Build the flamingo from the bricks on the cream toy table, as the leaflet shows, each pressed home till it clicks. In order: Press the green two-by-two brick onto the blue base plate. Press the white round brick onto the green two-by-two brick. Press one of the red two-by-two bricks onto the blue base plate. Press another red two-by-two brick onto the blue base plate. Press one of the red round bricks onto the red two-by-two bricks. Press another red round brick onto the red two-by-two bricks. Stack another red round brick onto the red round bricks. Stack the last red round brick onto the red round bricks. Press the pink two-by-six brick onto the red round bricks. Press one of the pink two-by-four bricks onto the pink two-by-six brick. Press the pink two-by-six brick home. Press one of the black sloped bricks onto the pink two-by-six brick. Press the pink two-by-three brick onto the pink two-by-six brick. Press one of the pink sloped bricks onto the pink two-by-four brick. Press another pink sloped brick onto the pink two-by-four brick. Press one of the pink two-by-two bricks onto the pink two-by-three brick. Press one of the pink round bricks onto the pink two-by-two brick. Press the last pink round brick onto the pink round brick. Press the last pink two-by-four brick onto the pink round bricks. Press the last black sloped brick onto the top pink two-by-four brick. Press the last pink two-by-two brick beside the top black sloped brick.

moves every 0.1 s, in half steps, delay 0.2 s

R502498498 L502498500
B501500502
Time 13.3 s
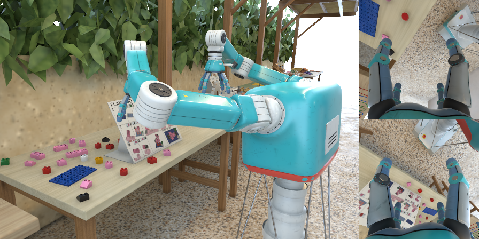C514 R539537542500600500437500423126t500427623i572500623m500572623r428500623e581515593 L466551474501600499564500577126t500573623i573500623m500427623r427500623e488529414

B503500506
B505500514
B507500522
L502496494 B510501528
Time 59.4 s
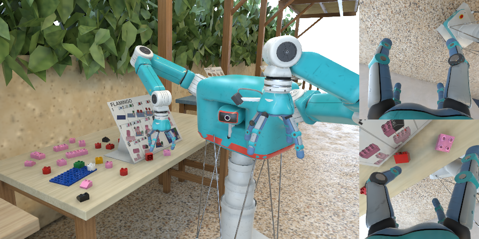C514 R484600535500600500594500465092t500447623i597500608m500553623r403500608e454505588 L559551403501600500442500581126t500573623i573500623m500427623r427500623e622529408

hold
hold
hold
hold
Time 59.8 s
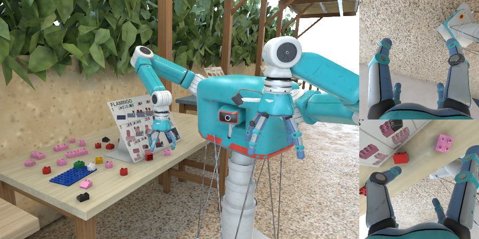C514 R484600536500600500594500465092t500447623i597500608m500553623r403500608e455505588 L559551403501600500442500581126t500573623i573500623m500427623r427500623e623529409

hold
R500500502
R498512502
R494526504
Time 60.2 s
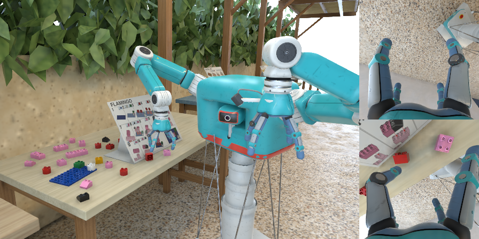C514 R483600535500600500594500465092t500447623i597500608m500553623r403500608e455505588 L559551403501600500442500581126t500573623i573500623m500427623r427500623e623529409

R494534506
R494534506
R496526504
R498518500
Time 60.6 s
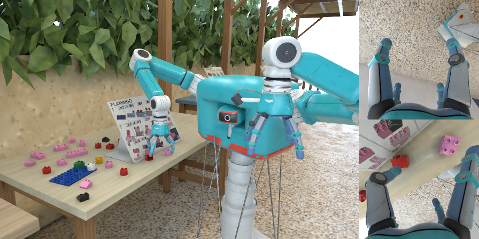C514 R482606536500600500594500466092t500447623i597500608m500553623r403500608e454508587 L559551403501600500442500581126t500573623i573500623m500427623r427500623e623529409

R502508496
R506502494
R506502492
R507502490
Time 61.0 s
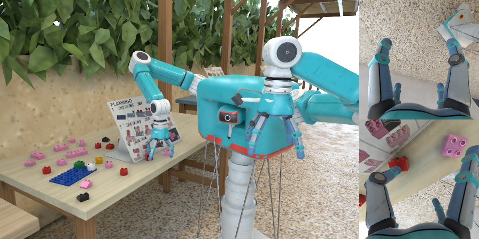C514 R482609536499600500594501465094t500446623i597500608m500553623r403500608e453511586 L559551403501600500442500581126t500573623i573500623m500427623r427500623e623529409

R508502492t500503501
R508504492
R508504492t500504501
R508506492t500504501
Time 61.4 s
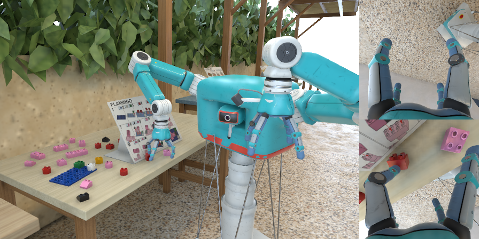C514 R483609534499600501594501465095t500445623i597500608m500553623r403500608e453511583 L559551403501600500442500581126t500573623i573500623m500427623r427500623e623529409

R508508494t500504501
R508508496
R506508498
R506508498
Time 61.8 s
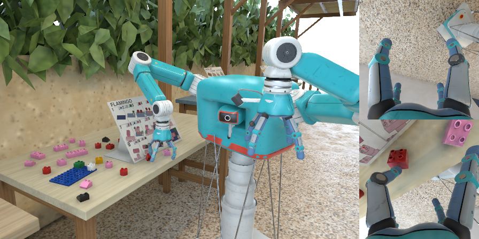C514 R484610532499600500594501466091t500448623i597500608m500553623r403500608e454511580 L559551403501600501442500581126t500573623i573500623m500427623r427500623e623529409

R510502491
R513492483t500498499e507494482
R513480481t500498499
R511474485
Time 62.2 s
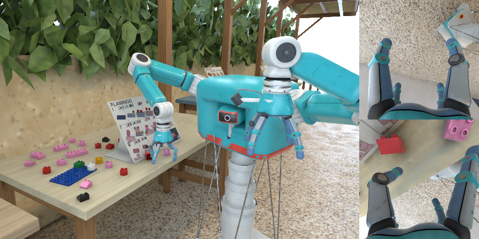C514 R486611530500600500594500466090t500449624i597500608m500553623r403500608e454513578 L559551403501600500442500581126t500573623i573500623m500427623r427500623e623529409

R508474494t500499500
R502476500500502500500t500504500m500495500
R488484509500514500500t500512500m500487500
R477494515500526500500m500487500
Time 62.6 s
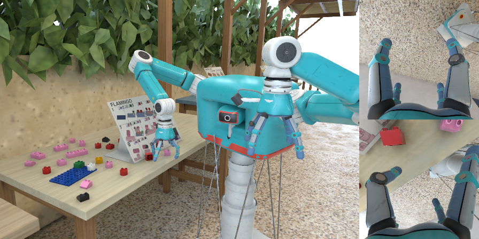C514 R488606527500600500594500465092t500448623i597500608m500553623r403500608e455510576 L559551403501600500442500581126t500573623i573500623m500427623r427500623e623529409

R473500520500532500500t500508500m500488500
R473498518500534500500t500508500m500488500
R473498518500534500500t500501500m500498500
R473498518500534500500t500506499i498500501m500493499r502500501
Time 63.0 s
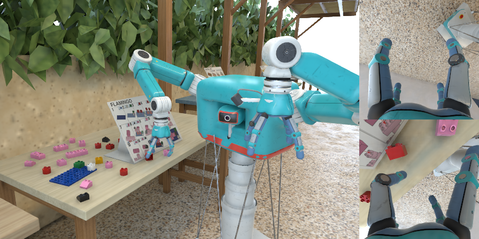C514 R483605530500600500585500448066t500460623i597500608m500539623r403500608e454509581 L559551403501600500442500581126t500573623i573500623m500427623r427500623e623529409

R473498518500534500500t500505500i499500500m500496500r501500500e499494522
R473498518500532500500
R473498520500532502500t500500501m500500501
R475498517500530500500t500504499i501500500m500493499r499500500
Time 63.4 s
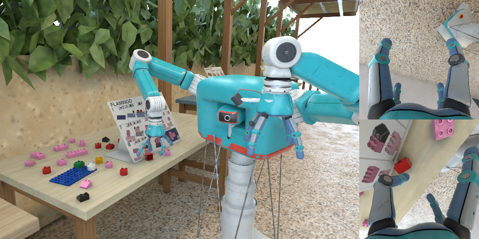C514 R476605534500600500569500427052t500466623i595500609m500532623r405500609e454509587 L559551403501600501442500581126t500573623i573500623m500427623r427500623e623529409

R485498511500518500500t500502500i501500500m500499500r499500500
R496498504t500504499i500500501m500495499r500500501
Rt500500501m500503500
hold
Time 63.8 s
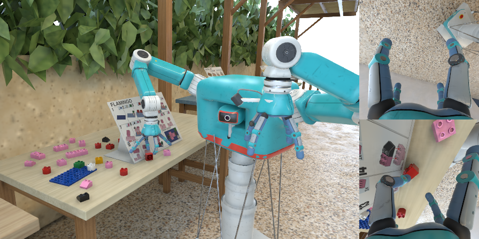C514 R472606537500600500555500417046t500469623i597500608m500529623r403500608e453509592 L559551403501600500442500581126t500573623i573500623m500427623r427500623e623529409

Rt500495501m500506501
R506500496t500488500m500513501
R509504489t500487499m500514500
R509504485
R509504487500502500500t500496500
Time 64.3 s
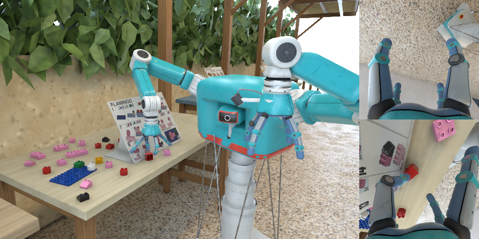C514 R472606536500600500555500417057t500464624i596500609m500535623r404500609e453509591 L559551403501600500442500581126t500573623i573500623m500427623r427500623e623529409

R509504487m500502500
R509504487
R508506494
R504510498
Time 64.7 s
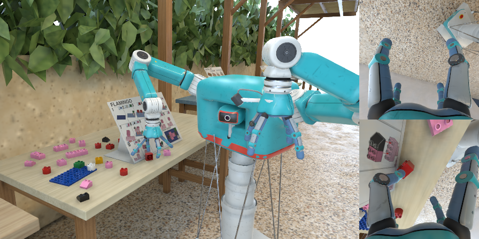C514 R474607533500600500555500416076t500455623i596500609m500545623r404500609e453510587 L559551403501600500442500581126t500573623i573500623m500427623r427500623e623529409

R502510502
R500506502
R500506502
hold
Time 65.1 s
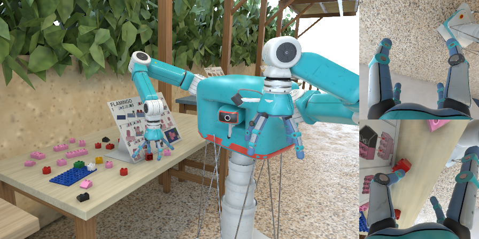C514 R475609532500600500555500416077t500455623i596500609m500545623r404500609e453511585 L559551403501600500442500581126t500573623i573500623m500427623r427500623e623529409

R500506502
hold
hold
R500502500
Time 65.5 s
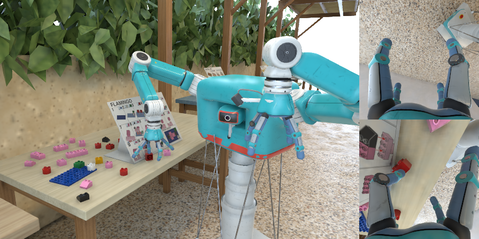C514 R475609532499600501555502416077t500455623i596500609m500545623r404500609e453511585 L559551403501600500442500581126t500573623i573500623m500427623r427500623e623529409

R502500498
R504500494
R506500492
R506500492
R506500492
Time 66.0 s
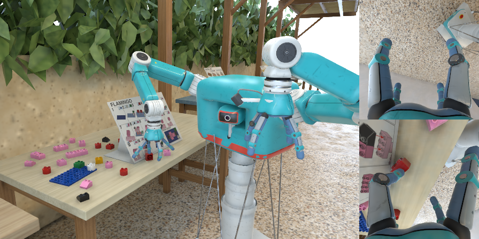C514 R476609531500600501555501416079t500453623i596500609m500545623r404500609e453511584 L559551403501600500442500581126t500573623i573500623m500427623r427500623e623529409

R505502490
R506504492t500502500
R504504496
hold
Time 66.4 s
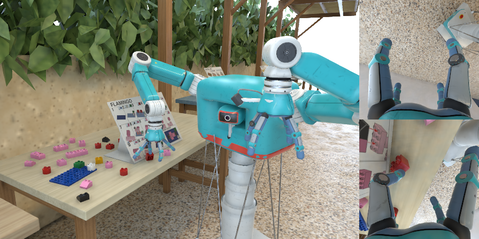C514 R477609529500600501555501416076t500455623i596500609m500545623r404500609e453511582 L559551403501600500442500581126t500573623i573500623m500427623r427500623e623529409

hold
hold
R502502500t500497501
R504502496t500496501
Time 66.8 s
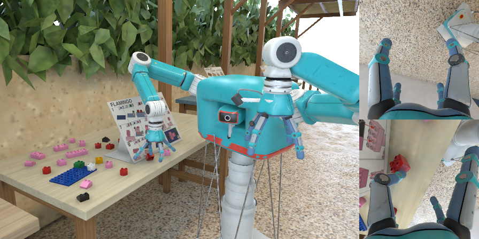C514 R477609528500600501555501416074t500458623i596500609m500545623r404500609e453512581 L559551403501600500442500581126t500573623i573500623m500427623r427500623e623529409

R506504494
R506506494t500496500
R506506494498500500500t500495500
R506504494e503500488
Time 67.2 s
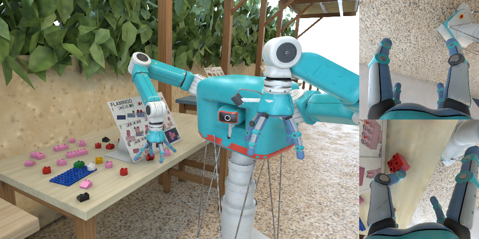C514 R478610527500600501555501416075t500457623i596500609m500545623r404500609e454512580 L559551403501600500442500581126t500573623i573500623m500427623r427500623e623529409

R506502494t500498500
R504500494t500501500
R504496494t500502500
R506488494
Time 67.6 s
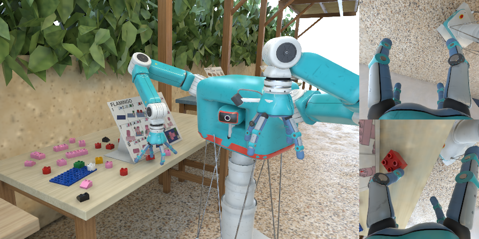C514 R479611525500600500555500416079t500453623i596500609m500545623r404500609e454513577 L559551403501600500442500581126t500573623i573500623m500427623r427500623e623529409

R506478494
R504474498t500504500m500496500
R493476516500502500500t500512500m500488500
R480482535500504500500t500512500m500488500
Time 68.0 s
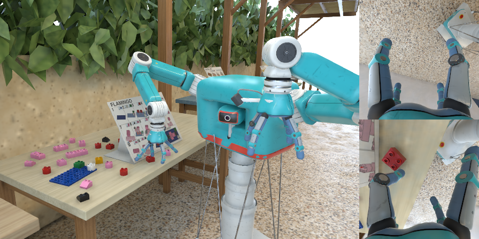C514 R480609524500600500555500416077t500455623i596500609m500545623r404500609e455512576 L559551403501600500442500581126t500573623i573500623m500427623r427500623e623529409

R476490541500504500500t500502500m500498500
R476496541500504500500t500505499i499500501m500492499r501500501
R476500541500504500500t500504500i500500499m500496500r500500499e496496542
R478500539500504500500t500504499m500495499
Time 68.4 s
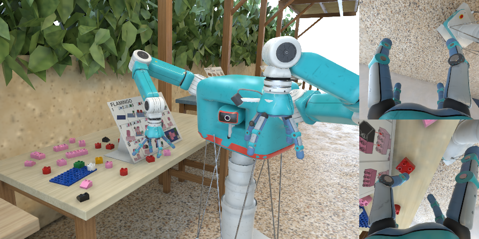C514 R476606531500600500553500415059t500464623i596500609m500536623r404500609e454510584 L559551403501600500442500581126t500573623i573500623m500427623r427500623e623529409

R487498525t500508498i498500501m500490497r502500501
Rt500502500i502500498m500497500r498500498
Rt500504499i502500498m500494499r498500498
Rt500497501i506500495m500505502r494500495
